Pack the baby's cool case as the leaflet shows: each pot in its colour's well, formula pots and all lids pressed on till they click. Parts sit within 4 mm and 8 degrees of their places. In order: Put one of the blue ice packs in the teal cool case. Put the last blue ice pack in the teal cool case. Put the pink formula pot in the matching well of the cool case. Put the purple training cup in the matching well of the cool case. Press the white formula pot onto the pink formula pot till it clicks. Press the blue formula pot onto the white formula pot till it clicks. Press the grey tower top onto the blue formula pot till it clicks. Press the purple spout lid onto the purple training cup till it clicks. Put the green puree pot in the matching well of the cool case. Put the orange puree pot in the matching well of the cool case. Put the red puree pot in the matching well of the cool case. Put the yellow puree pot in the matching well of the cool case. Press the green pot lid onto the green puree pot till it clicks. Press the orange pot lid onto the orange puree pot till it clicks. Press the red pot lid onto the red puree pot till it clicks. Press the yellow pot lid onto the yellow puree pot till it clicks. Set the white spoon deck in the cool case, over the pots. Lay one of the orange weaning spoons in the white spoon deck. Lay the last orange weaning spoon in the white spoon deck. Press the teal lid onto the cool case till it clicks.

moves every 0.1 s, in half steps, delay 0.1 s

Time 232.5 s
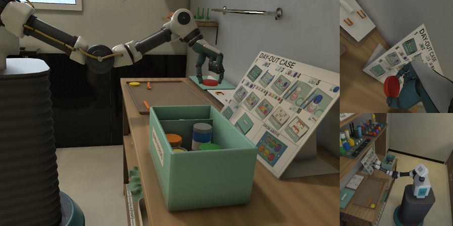C520 R543558500503593464600500508032t515514624i515578625m506544563r490542556l478541551e446544504

hold
hold
R499496502
hold
hold
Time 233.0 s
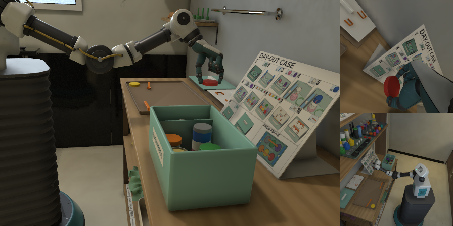C520 R543558500503593464600500509032t515514624i515578625m506544563r490542556l478541551e445544504

R496494501
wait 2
B501499493
B503497479
B506494464
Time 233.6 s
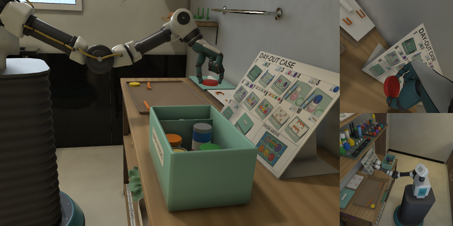C520 R543557498503593464600500507032t515514624i515578625m506544563r490542556l478541551e445544503

B508491451
B509489441
B510488432
B511487427
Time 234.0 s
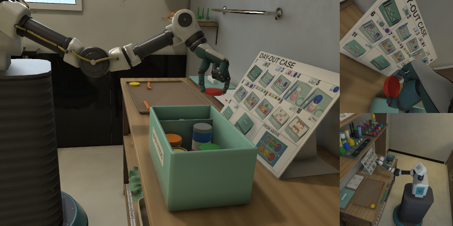C520 R541558466497593464600500492032t515514624i515578625m506544563r490542556l478541551e446544488

B511487424
B511487427
B511488431
B509489439
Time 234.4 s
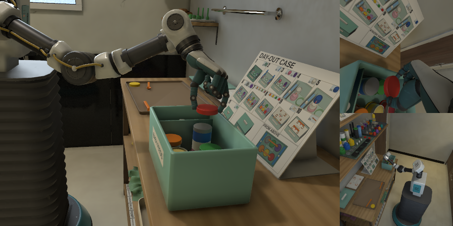C520 R531558427491593465596500473032t515514624i515578625m506544563r490542556l478541551e441544464

R499496502500502500500 B507491449
R497494503 B506493463
B504496478
B501499491
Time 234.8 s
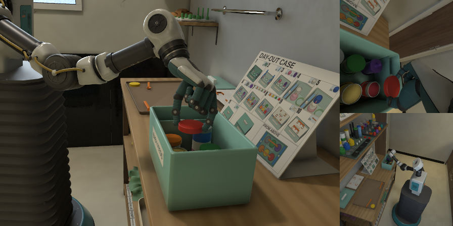C520 R518558396485593468590500457032t515514624i515578625m506544563r490542556l478541551e436544448

hold
hold
hold
hold
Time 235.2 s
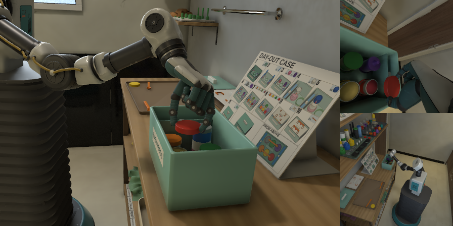C520 R517557395485593468590500457032t515514624i515578625m506544563r490542556l478541551e435544447

R494524502498500494500
R491550505497500488500
R489572505494500487500
R490574503494500485500
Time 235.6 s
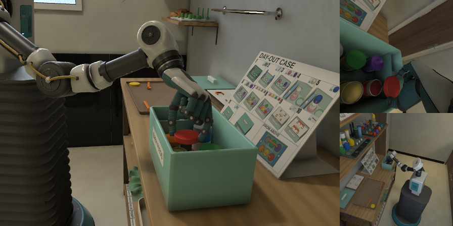C520 R517565395489594466590495457032t515514624i515578625m506544563r490542556l478541551e432549447

R493568504494498487500
R497550503495498491500
R499528502
R499512502
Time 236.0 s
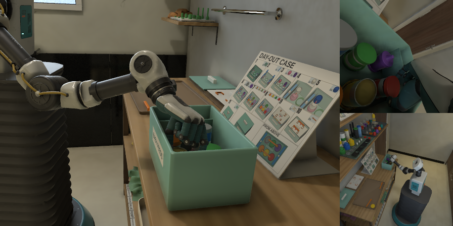C520 R516578395497593463590486458032t515514624i515578625m506544563r490542556l478541551e424559447

R498502501
R498500501
R500498500
R502498499
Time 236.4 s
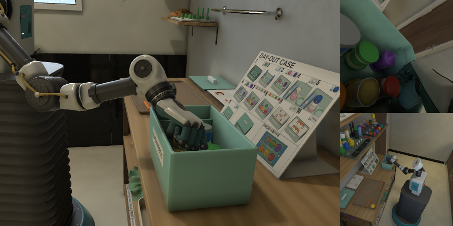C520 R516579395497593463590486458032t515514624i515578625m506544563r490542556l478541551e423559447

R504496501
R504496501
R502498499502502506500
R500502500506502513500
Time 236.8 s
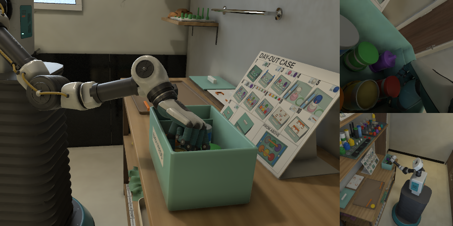C520 R517580395496593463590487458032t514514624i515578625m506544563r490542556l478541551e424558448

R501500502509500516500
R499498502509498516500
R499498502505500511500
hold
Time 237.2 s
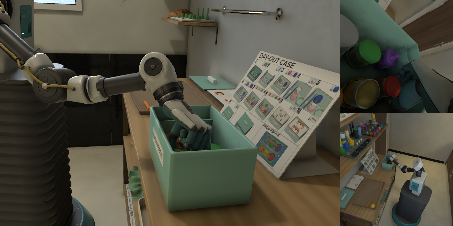C520 R517581395486594468590499457032t514514624i515578625m506544563r490542556l478541551e429553448

R497494503500500500500
hold
hold
hold
R499496502
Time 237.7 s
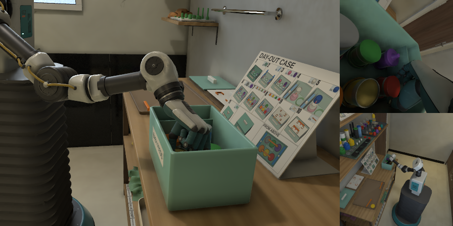C520 R517581395485594468590500457032t514514624i515578625m506544563r490542556l478541551e429552448

R499500502t503528494i503472493
R499508502t504537490i504464489
R498518501t504538489i505463488m500501500
R496524501t505539489i507463488
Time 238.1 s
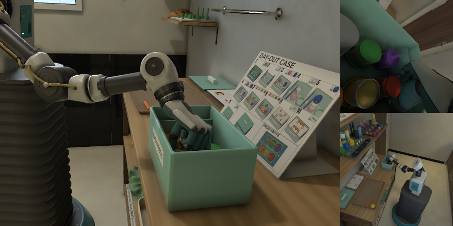C520 R517581395485594468590500457032t514514624i513577625m506544563r490542556l478541551e429552448

R496526501t505538489
hold
R498524507
hold
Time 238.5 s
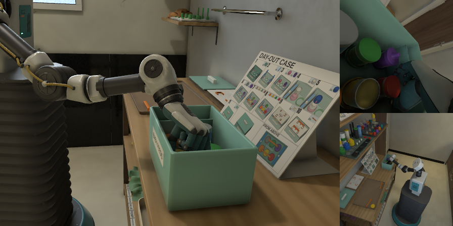C520 R517582394486594467590498457031t508515624i526576625m506545563r490542556l478541551e429552448

Rt510538490m500500499r500501500
R496516507
R496504507
R496498507t507519498i494480496
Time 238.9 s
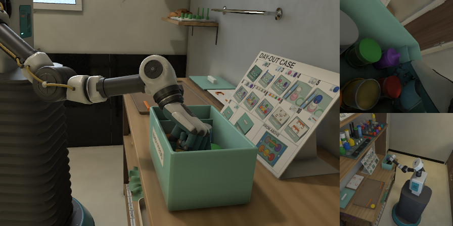C520 R517582394487594467590498457030t505515623i527575625m506545563r490543556l478541551e429552448

R495500505t501499500i499500500m500500501r500499500
Rt501497500i501502500
Rt501496500i503504500
Rt503491500i499509501m500499503r500499502l500499501
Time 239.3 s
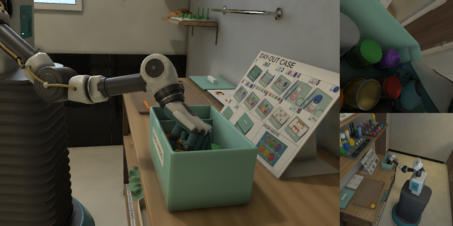C520 R517582395486594468590499457033t505512623i527577625m506545563r490542556l478541551e429552448

Rt508492501i495511501m500499505r500499504l501497503
Rt507497501i492505500m500500506l501498505
Rt507500500i492500499m500500506r500499506
Rt504502500m500499505l500500502
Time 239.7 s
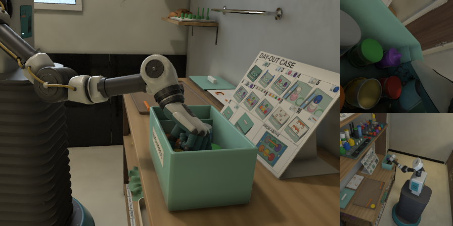C520 R517582395485594468590500457046t511505624i522587626m506544568r490541560l479539554e429552448

Rt502502500i496500499m500499504r500499504l500500502
Ri497500500
Rr500500502l500500502
Ri499500500
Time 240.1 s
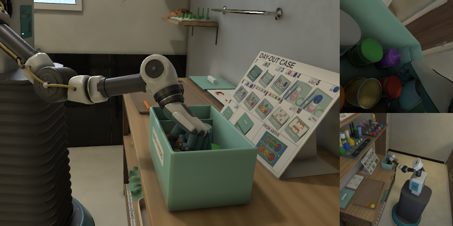C520 R517582395485594468590500457042t515507624i515586625m506543574r491540565l479539557e429552448

Rl500500502
hold
R498494499
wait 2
R497496503
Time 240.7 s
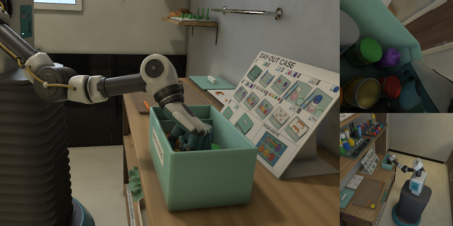C520 R517582394485594468590500457042t515507624i515586625m506543574r491540566l478539559e429552448

hold
R497490503
R499462502
R499430502
R498400501
R495392504t500501500i500498500
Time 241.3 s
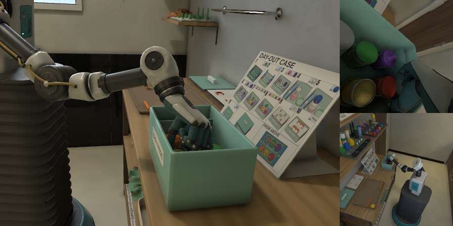C520 R517575395485594468590500457042t515507624i515586625m506543574r491540566l478539559e430550447

R488396516502494499500t500502500i500499500
R476414534504486501500t500505500i500496500
R458446557509476502500t500509500i500491500m500500499r500500499l501500499
R443474578511468501500t500504500i500495500m500500501r499500500l501500500
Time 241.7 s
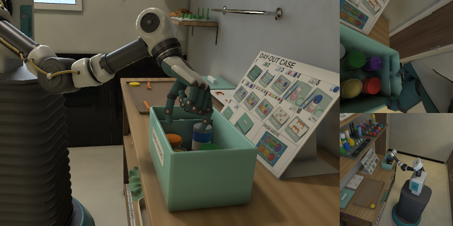C520 R515556398487594469592500461039t515510624i515584625m506543574r491540566l478539559e433546446

R433496589513464501500t500504500i500497500m500500501
R434502591515462500500t500505500i500494500m500501500
R436506590515462500500t501516498i502483497m500500497r500500497l500501498
R435508588515462502500t500504500i500495500m499500500r501500500l500501500
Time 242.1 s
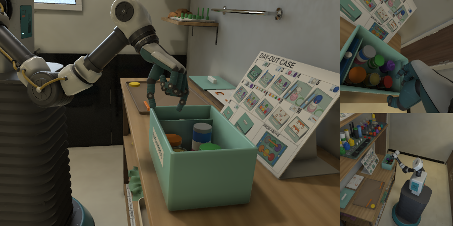C520 R503553415494596474599502485028t515516624i515576625m506544574r490540566l479539559e424557445

R436512590515462502500t500502501i500500501m500500501r500500501l500500501
R436516590515464500500t500503500i500497500m500500501r500500501l500500501
R438522590515464500500t501518496i502482496m500500497r500500497l500500498
R437528588515464502500t499504500i499497500m500500501r500501500l501500500
